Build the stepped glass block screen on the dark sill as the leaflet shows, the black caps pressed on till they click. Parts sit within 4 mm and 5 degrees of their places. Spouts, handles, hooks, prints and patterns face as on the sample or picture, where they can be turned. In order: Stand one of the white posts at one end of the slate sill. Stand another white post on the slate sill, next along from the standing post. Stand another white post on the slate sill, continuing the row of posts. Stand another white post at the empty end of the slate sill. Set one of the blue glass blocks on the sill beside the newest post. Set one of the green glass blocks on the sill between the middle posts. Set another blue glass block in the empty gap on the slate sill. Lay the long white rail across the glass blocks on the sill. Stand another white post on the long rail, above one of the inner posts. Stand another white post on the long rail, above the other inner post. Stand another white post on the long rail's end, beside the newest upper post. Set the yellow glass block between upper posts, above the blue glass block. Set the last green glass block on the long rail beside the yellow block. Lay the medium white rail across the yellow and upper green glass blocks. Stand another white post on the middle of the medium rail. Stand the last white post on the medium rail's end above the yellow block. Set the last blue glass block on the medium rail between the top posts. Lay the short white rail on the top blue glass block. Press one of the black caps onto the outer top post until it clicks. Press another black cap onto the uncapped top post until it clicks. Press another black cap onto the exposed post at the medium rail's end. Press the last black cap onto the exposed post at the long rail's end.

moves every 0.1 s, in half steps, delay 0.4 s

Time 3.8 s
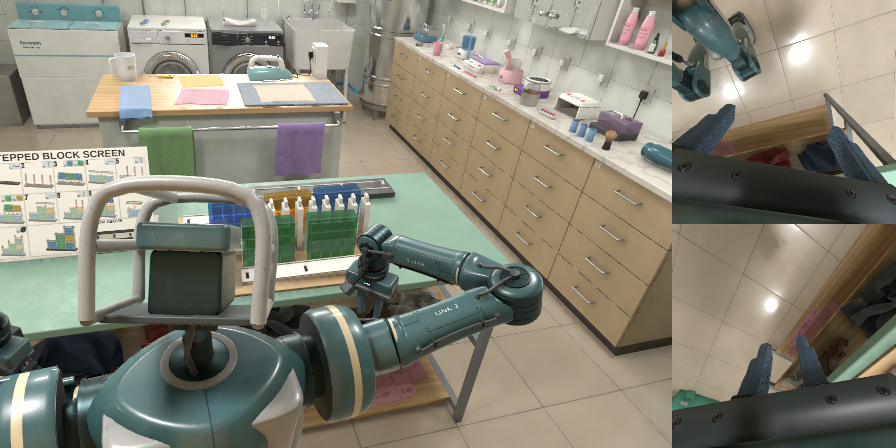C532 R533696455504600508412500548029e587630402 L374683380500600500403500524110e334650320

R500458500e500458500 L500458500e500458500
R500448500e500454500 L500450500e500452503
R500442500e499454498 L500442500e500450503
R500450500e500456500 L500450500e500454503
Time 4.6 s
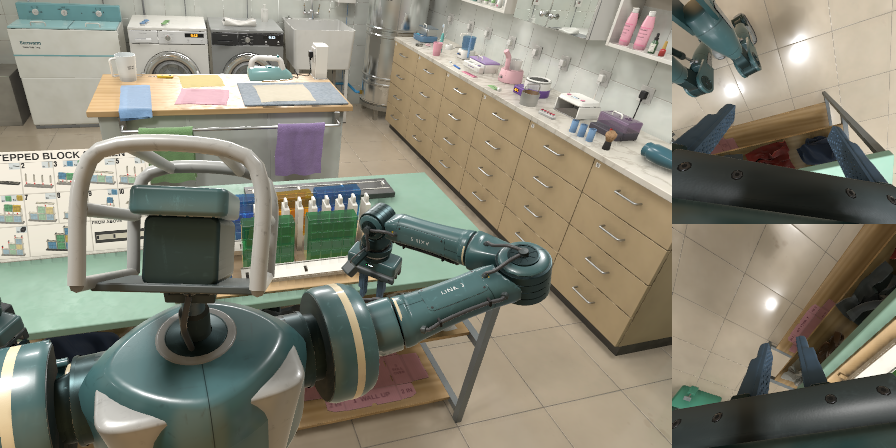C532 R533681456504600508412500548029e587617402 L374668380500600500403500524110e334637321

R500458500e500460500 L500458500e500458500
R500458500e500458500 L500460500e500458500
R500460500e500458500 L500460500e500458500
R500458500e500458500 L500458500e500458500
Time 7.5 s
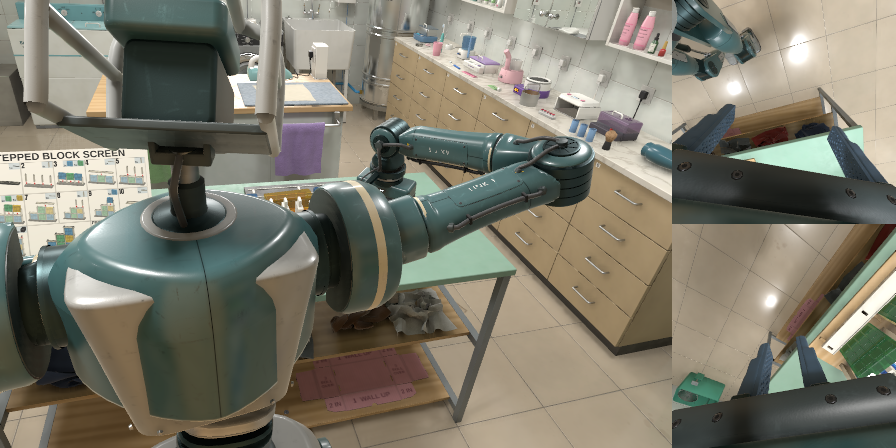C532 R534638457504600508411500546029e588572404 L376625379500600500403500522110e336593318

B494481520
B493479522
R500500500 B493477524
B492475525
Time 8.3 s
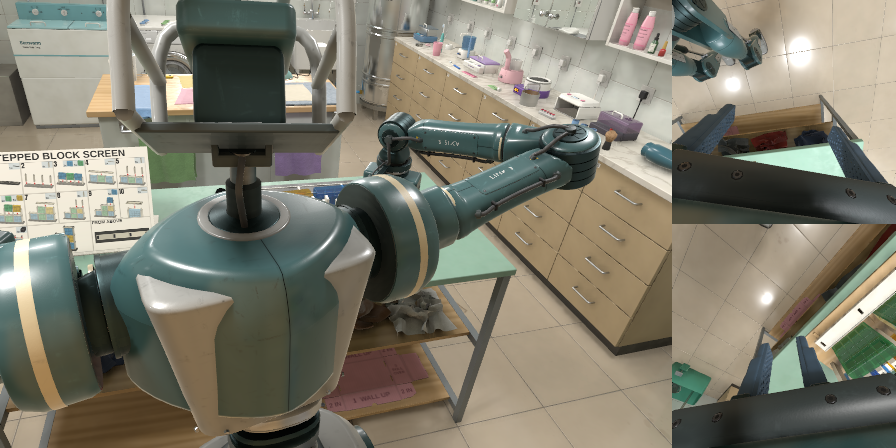C532 R537638465503600508407500537029e597572419 L389625371500600500401500512110e356593306

B490467533
B490467534
B490466536
B489464538
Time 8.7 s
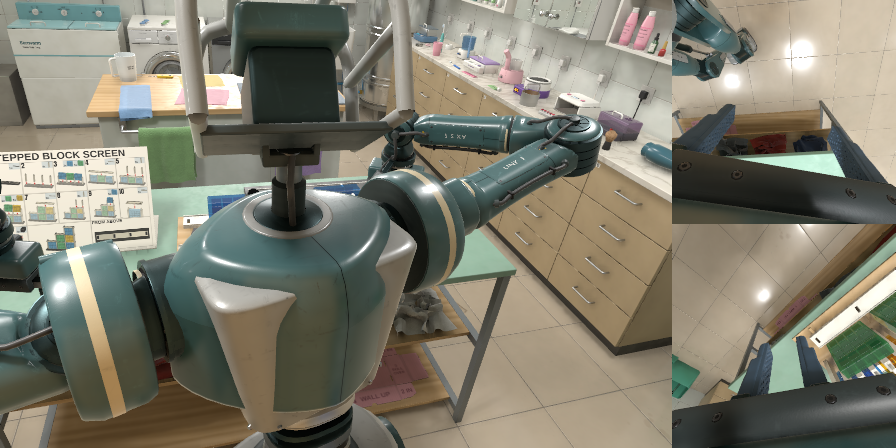C532 R540638473502600509404500527029e603572431 L402625364500600500400500502110e373593298

B488463538
B488462539
B489461540
B489460540
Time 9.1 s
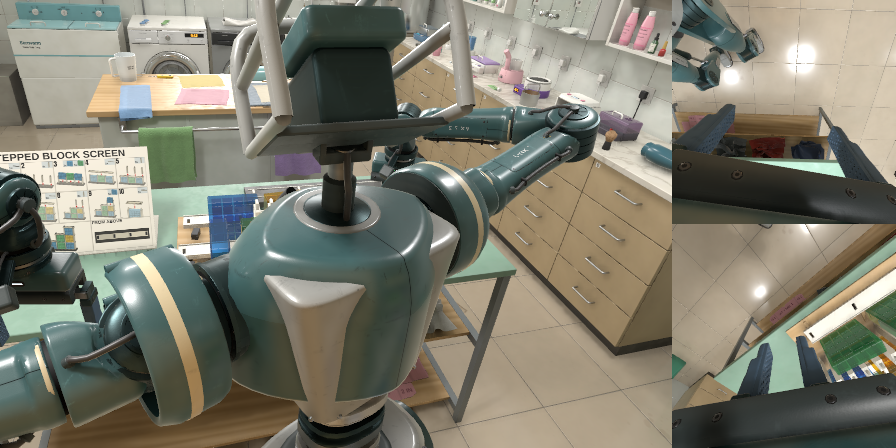C532 R542638481501600509401500517029e609572446 L416625359500600500400500491110e395593290

B489460540
B488460541
B488459542
B488460542
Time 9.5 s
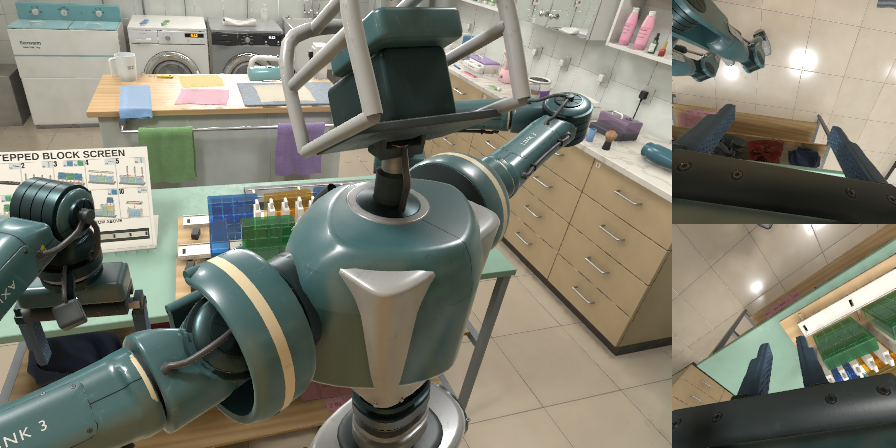C532 R544638491500600509400500505029e614572464 L433625354500600500402500479110e420593283

B488459543
B488459542
B488459542
B488459542
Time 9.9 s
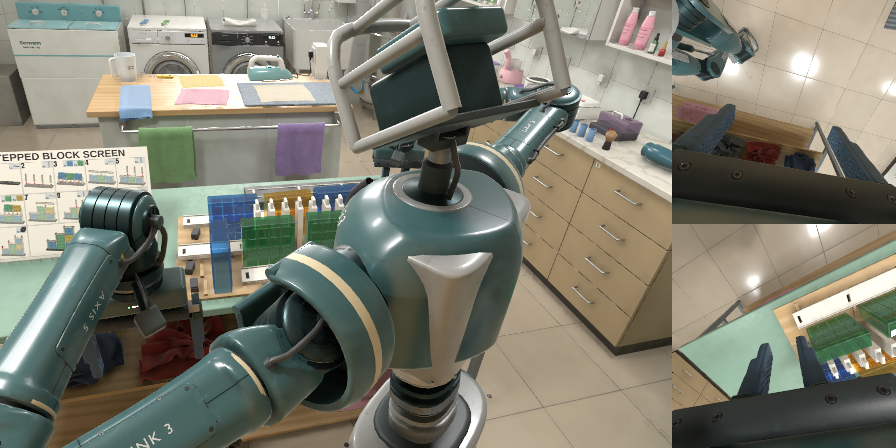C532 R544638502499600509400500492029e617572484 L451625352500600500406500467110e447593280

B488460541
L500500500 B488460541
B488461540
B488461540
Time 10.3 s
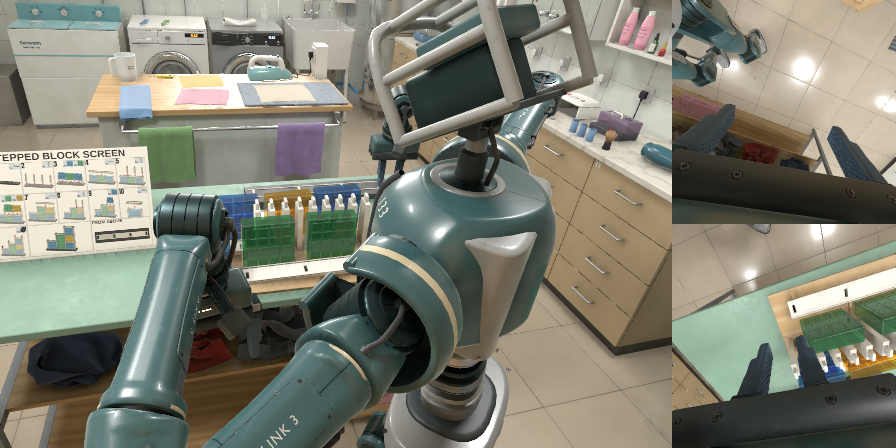C532 R542638512498600509402500479029e618572504 L470625352500600500411500455110e475593280

B489462539
B489464538
B489464537
B490465535
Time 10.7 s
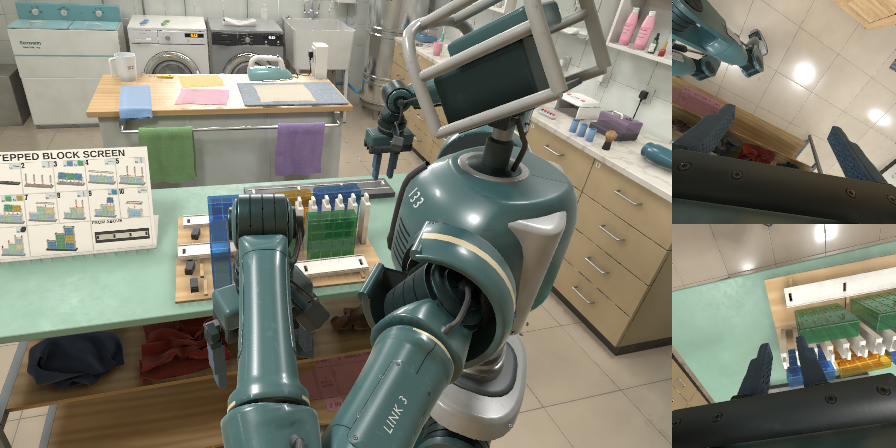C532 R540638522497600508405500468029e616572524 L488625354500600500417500445110e502593283

B490466534
B490469533
B491470532
B491471530
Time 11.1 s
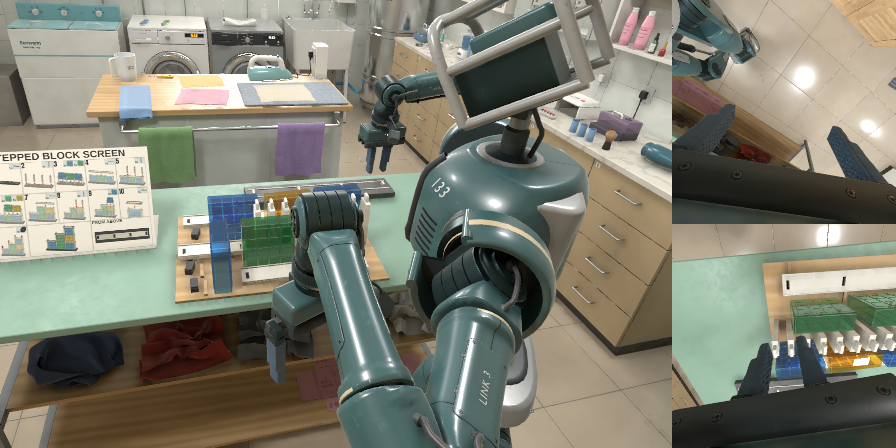C532 R536638531496600508410500457029e611572541 L504625358500600500424500435110e526593290

B491472529
B492474527
B493476525
B493477523
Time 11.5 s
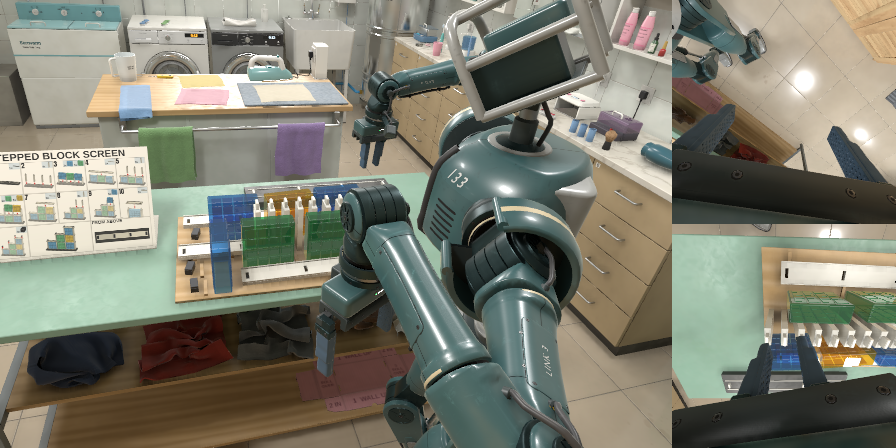C532 R533638538495600508414500449029e606572556 L516625363499600500430500429110e547593297

B493479521
B494481519
B495483517
B495485516
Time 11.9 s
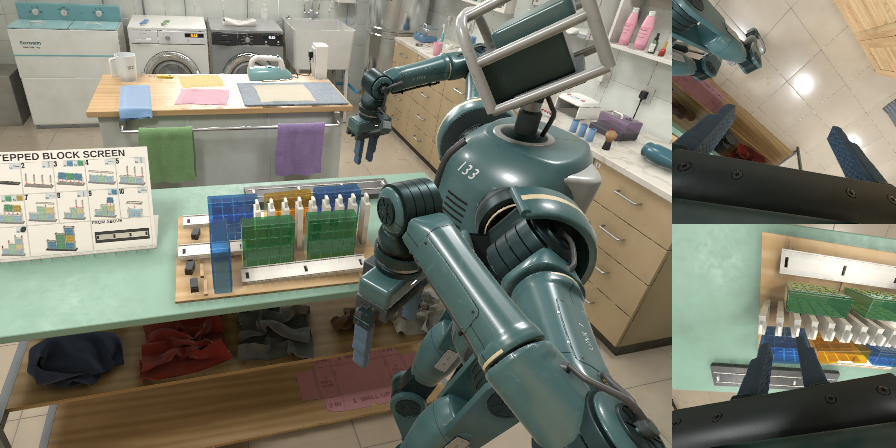C532 R529638544495600507419500441029e600572568 L528625369500600500437500423110e563593305

B496487514
B497489511
B497491509
B497493507
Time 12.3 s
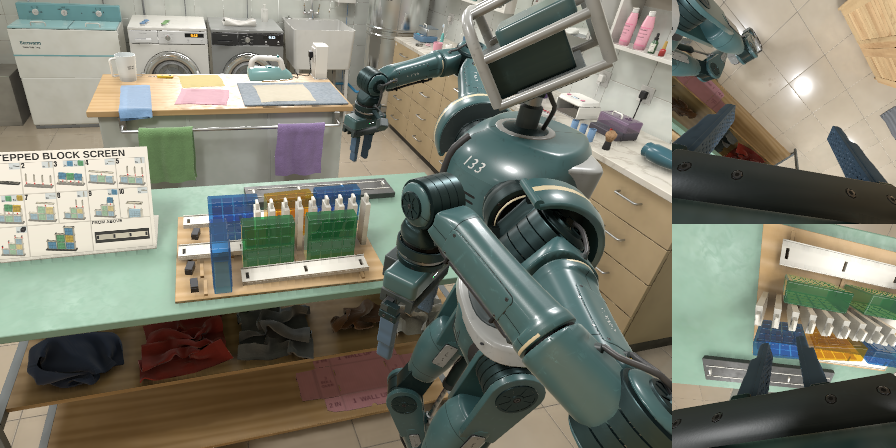C532 R526638548494600507422500437029e596572577 L535625373500600500441500419110e574593312

B498496505
B499498503
hold
hold
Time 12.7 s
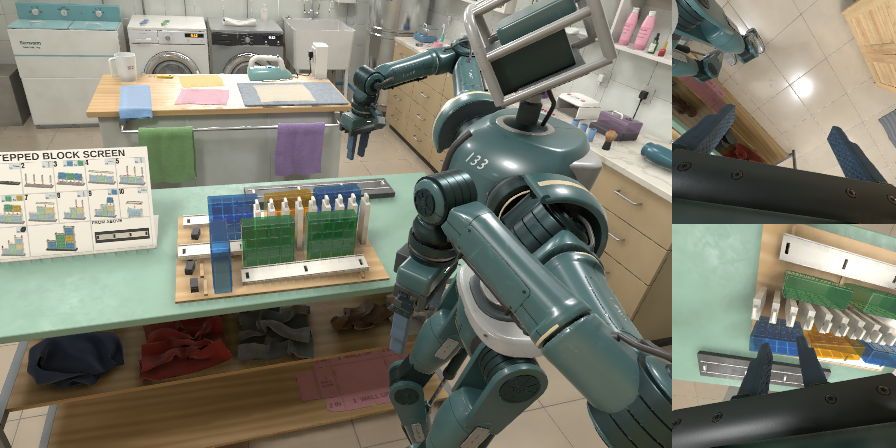C532 R524638550494600507424500434029e593572582 L539625375500600500443500418110e581593316

hold
R512514509500506500500
R524530519501512502500
R533544528503520500500
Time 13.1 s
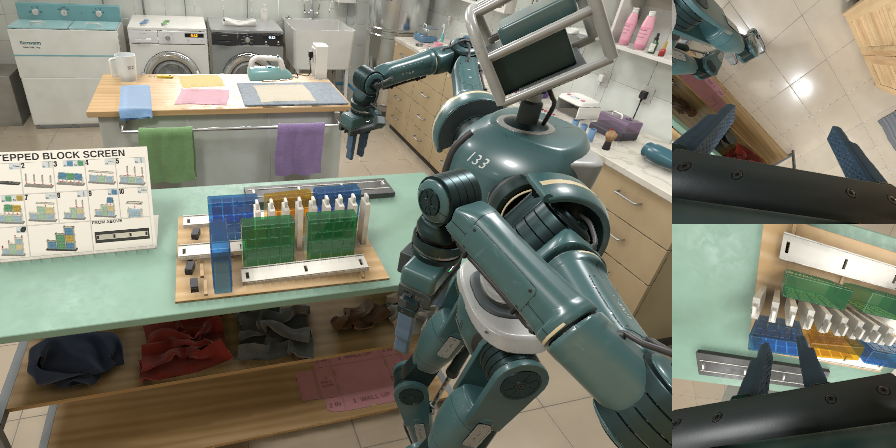C532 R524638551494600507425500434029e592572583 L540625376500600500444500417110e583593317

R538554532504528502500
R536562528504532502500
R531566522502534503500
R523572515503534500500
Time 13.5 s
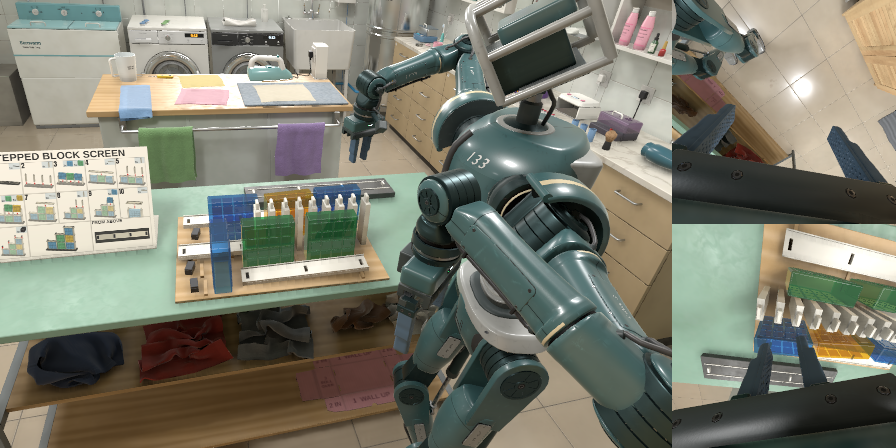C532 R527643554494600507421500439029e595570582 L540625376500600500444500417110e583593317

R517572510503530500500
R509560506503522500500
R507546502501514502500
R504524499501506502500
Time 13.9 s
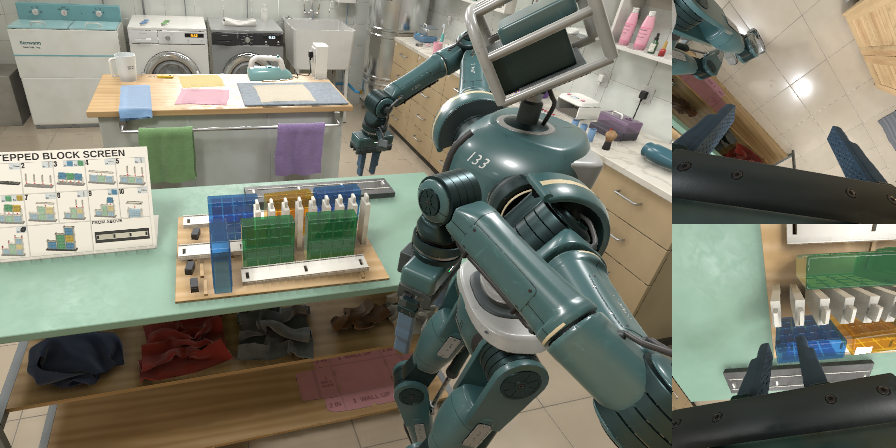C532 R534656559495599511408499460029e598566580 L540625376500600500444500417110e583593317

hold
hold
hold
R499518498
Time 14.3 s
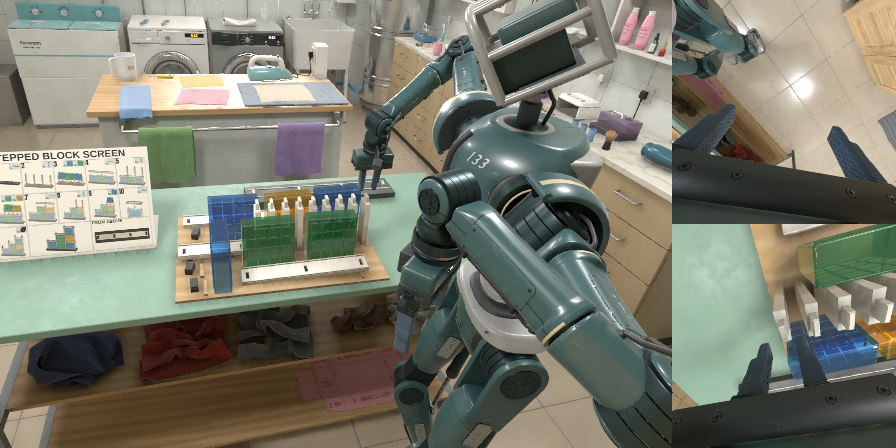C532 R536668560496599512404500474029e593570582 L540625376500600500444500417110e583593317

R499538496497500500500
R499552496
R500554500
R500546500
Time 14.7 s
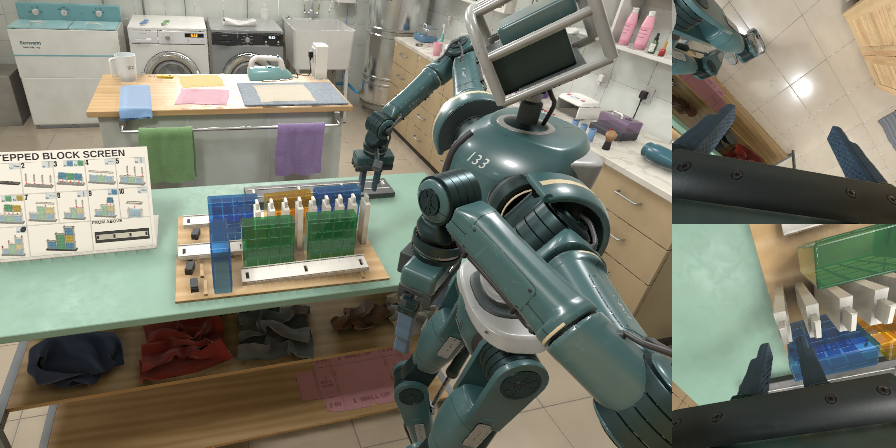C532 R536668560496599513404499474029e592571582 L540625376500600500444500417110e583593317

R500534500500502500471
R500520500
hold
R500502500
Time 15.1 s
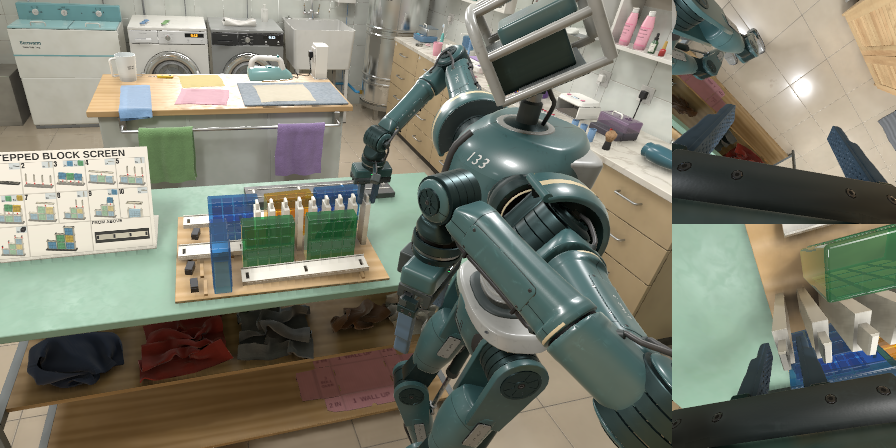C532 R536680559496599511404499474029e588578585 L540625376500600500444500417110e583593317

hold
hold
R500482500
R501462502
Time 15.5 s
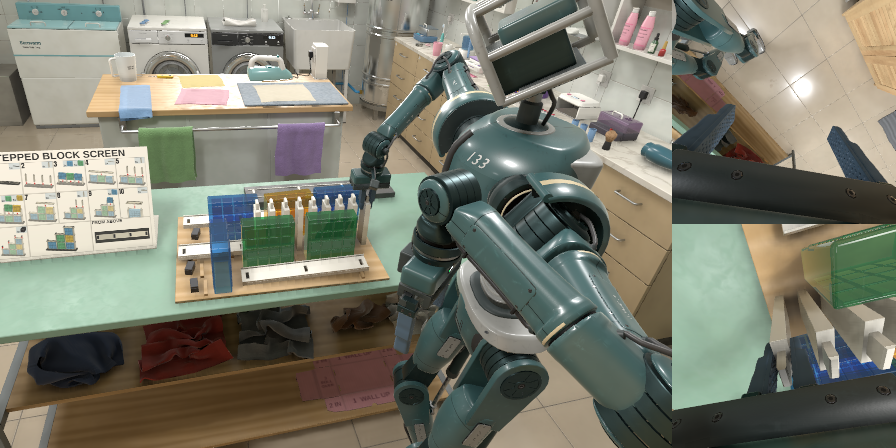C532 R536683559496599511403499474015e587582586 L540625376500600500444500417110e583593317

R503456508
R509460516500498500500
R518462534
R529462553
R539464573
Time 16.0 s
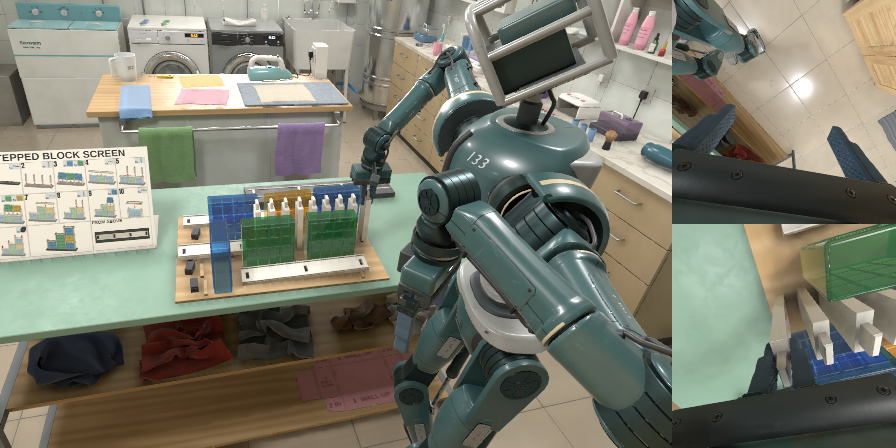C532 R536678559496599511403499474015e588578585 L540625376500600500444500417110e583593317

R544466587
R543474595502498499500
R540482602
R534490604
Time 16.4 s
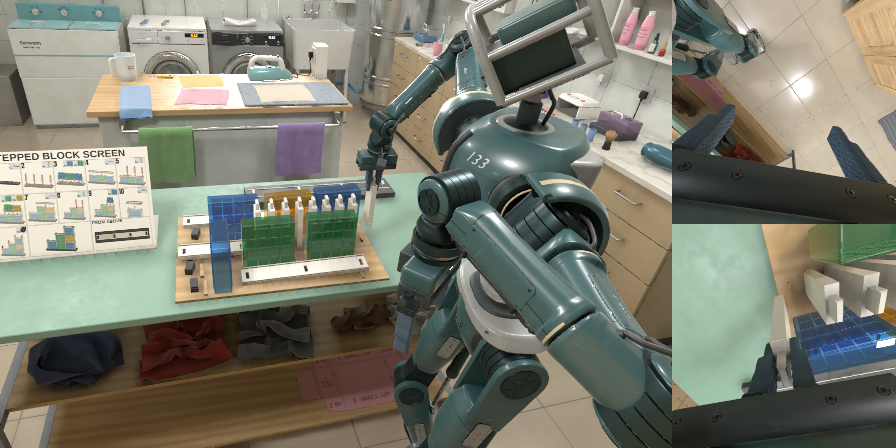C532 R541670568496599511403499474015e594566580 L540625376500600500444500417110e583593317

R531496606
R527502607503498500500
R523504605
R521506606
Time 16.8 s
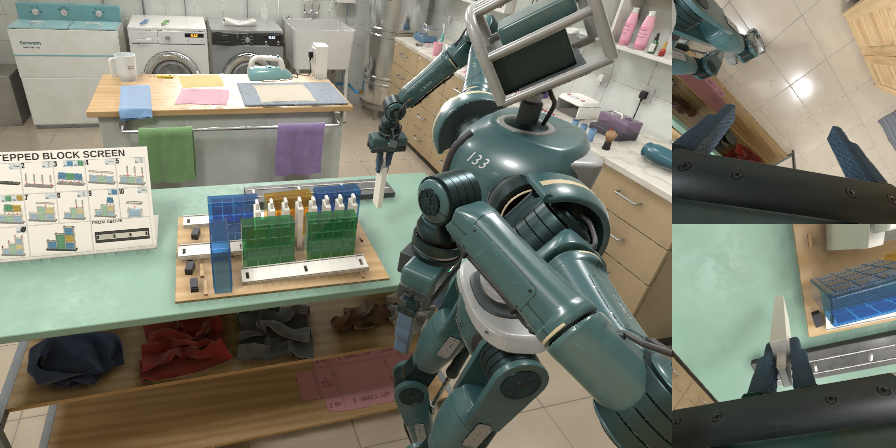C532 R549666589496599511403499474015e602556574 L540625376500600500444500417110e583593317

R519510607
R518512606
R518512606
R519512603
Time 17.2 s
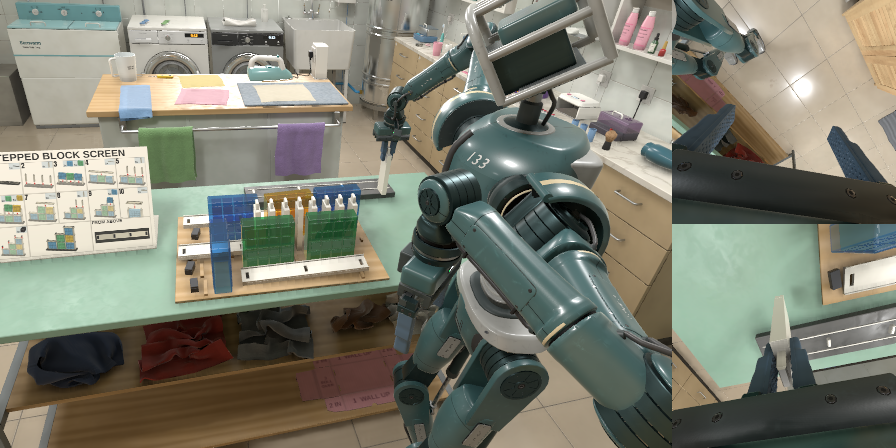C532 R554667613496599512404499473015e605561576 L540625376500600500444500417110e583593317

R517512594
R512512573
R508512548
R505508524
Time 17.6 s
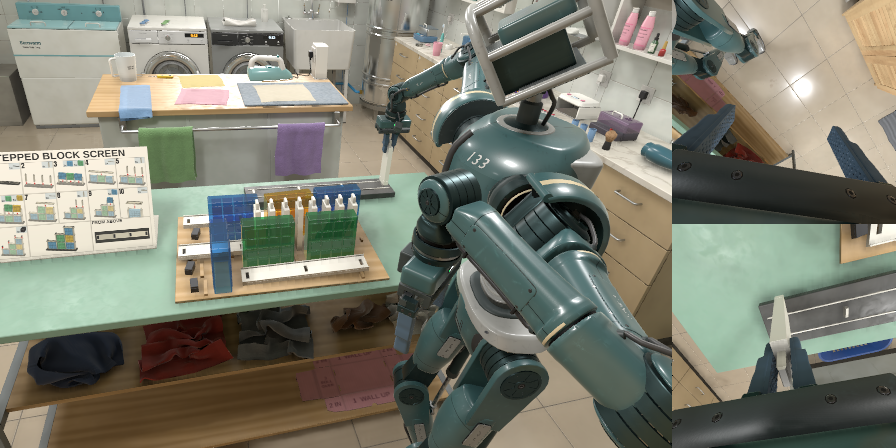C532 R558670636496599512404499473015e602572581 L540625376500600500444500417110e583593317

hold
hold
R500500500
R500504500
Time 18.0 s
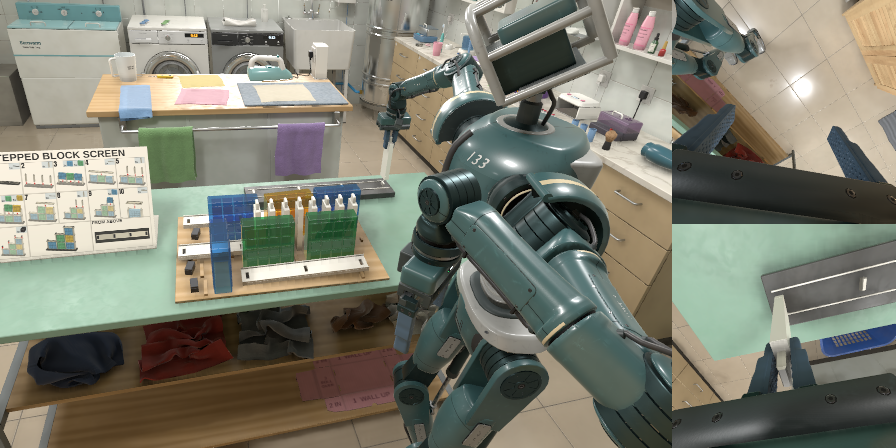C532 R559672650496599512404499472015e596583585 L540625376500600500444500417110e583593317

R499510498497500500500
R499512498
R499512498
R499510498
R499510498
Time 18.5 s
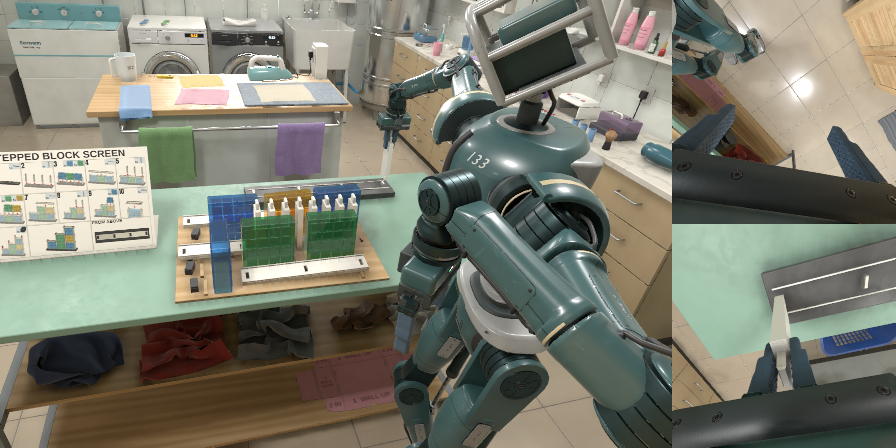C532 R559673650496599513404500472015e595584585 L540625376500600500444500417110e583593317

R499510498
R499512498
R500512500
R501510502
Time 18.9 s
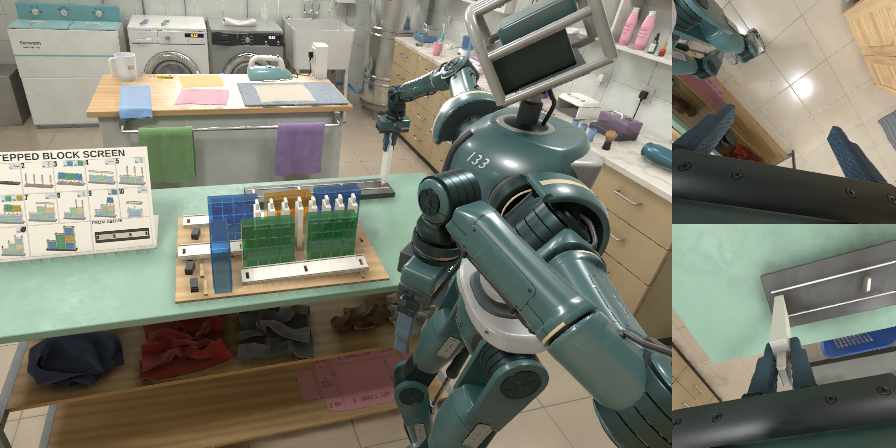C532 R559675650496599511404499472015e594585586 L540625376500600500444500417110e583593317

R500510500
R500510500499500498500
R500512500
hold
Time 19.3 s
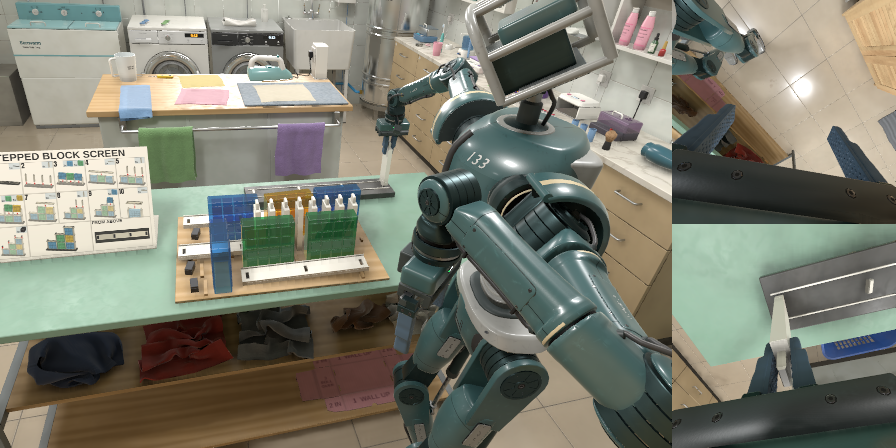C532 R559678650496599511404499472015e593587586 L540625376500600500444500417110e583593317

R502504499
hold
hold
hold
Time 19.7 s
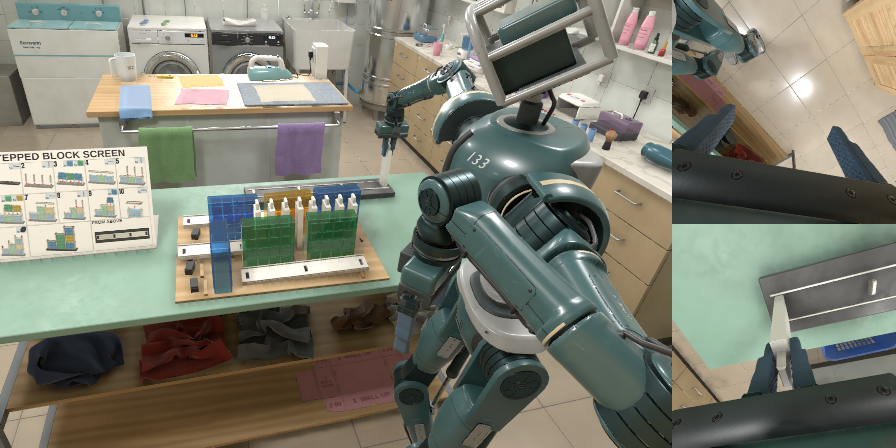C532 R559680650496599511404500472015e592588586 L540625376500600500444500417110e583593317

R500500500500500500500 L498498501
hold
hold
hold
R500502500500500500514
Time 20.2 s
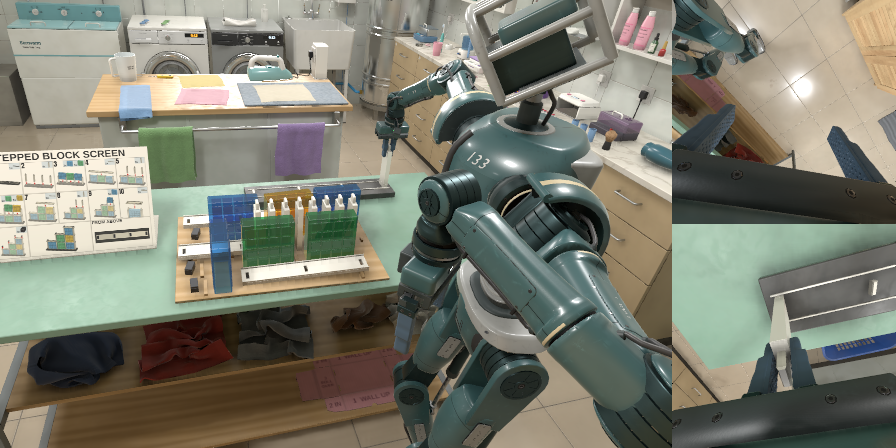C532 R559680650496599511404499472015e592588586 L540625376500600500444500417110e583593317

hold
R498502501
R498502501
R500492500
R501470502
